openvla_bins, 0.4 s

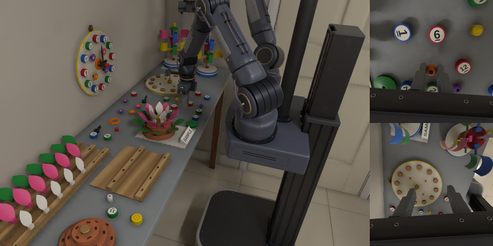R 18 -515 1542, -4 85 52, 100 6 -1, 57. L 3 -90 1353, -4 85 53, 34 -49 80, 19. Base. Camera 680, 4 -85 -53

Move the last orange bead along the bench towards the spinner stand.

128 128 127 128 128 128 132 128 130 129 128 128 128 0 128 128 128
